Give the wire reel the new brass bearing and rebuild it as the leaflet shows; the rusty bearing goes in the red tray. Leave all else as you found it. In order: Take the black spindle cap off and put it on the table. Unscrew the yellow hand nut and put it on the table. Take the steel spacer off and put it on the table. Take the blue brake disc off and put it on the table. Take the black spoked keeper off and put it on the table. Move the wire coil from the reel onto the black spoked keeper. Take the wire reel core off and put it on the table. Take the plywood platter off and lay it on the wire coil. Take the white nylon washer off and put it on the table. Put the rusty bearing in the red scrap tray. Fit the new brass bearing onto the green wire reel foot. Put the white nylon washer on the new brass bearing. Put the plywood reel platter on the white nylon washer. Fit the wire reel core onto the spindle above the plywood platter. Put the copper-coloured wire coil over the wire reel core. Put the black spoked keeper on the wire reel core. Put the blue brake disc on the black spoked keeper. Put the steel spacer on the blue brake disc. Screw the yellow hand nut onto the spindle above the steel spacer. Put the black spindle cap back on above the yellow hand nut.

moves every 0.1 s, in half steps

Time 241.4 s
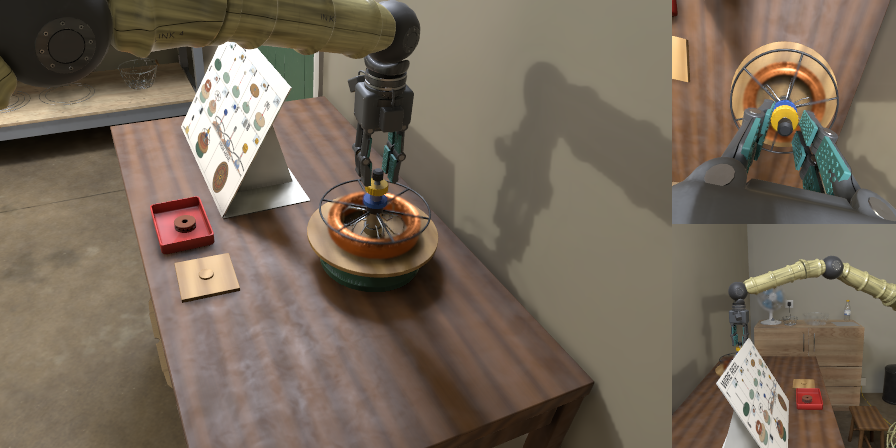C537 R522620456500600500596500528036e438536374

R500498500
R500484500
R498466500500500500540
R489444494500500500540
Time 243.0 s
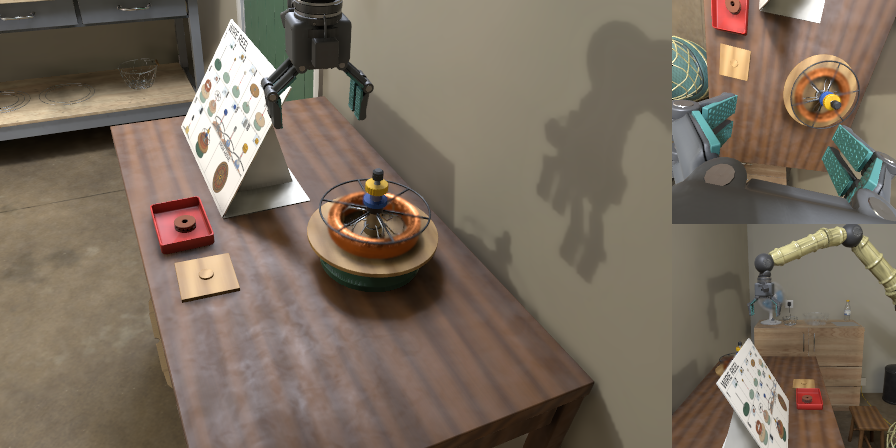C537 R496590441500600500596500528112e419496355

hold
hold
hold
R498500500
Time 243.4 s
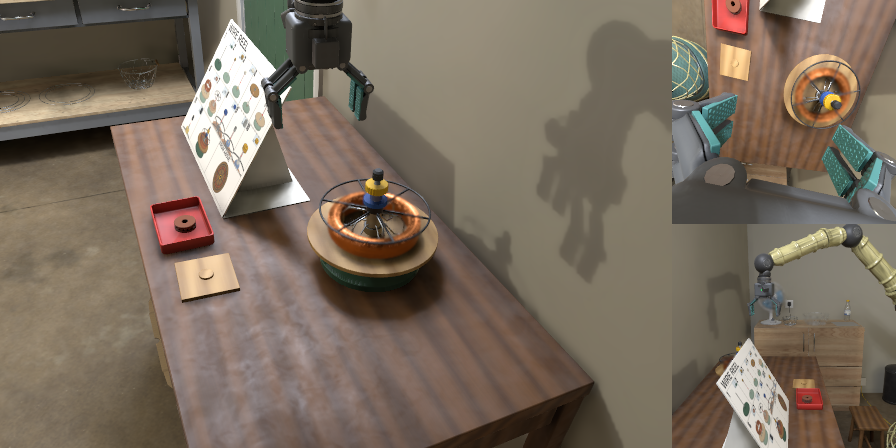C537 R496590441500600500596500528112e420496355

hold
hold
hold
hold
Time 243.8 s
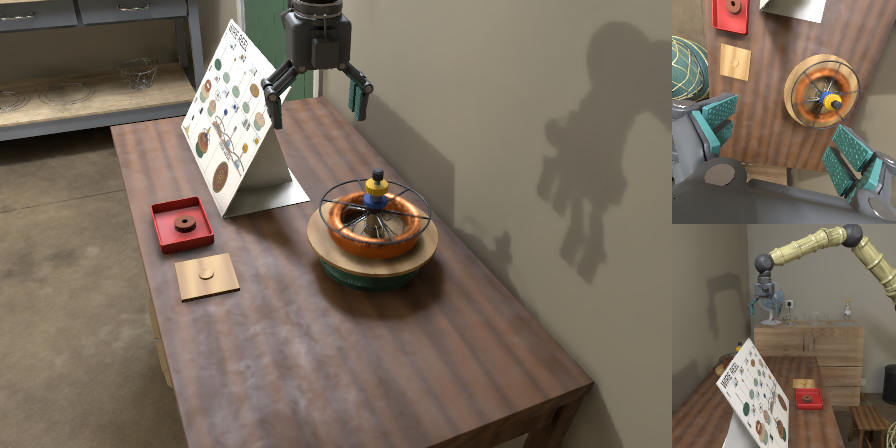C537 R496590441500600500596500528112e420496355

done
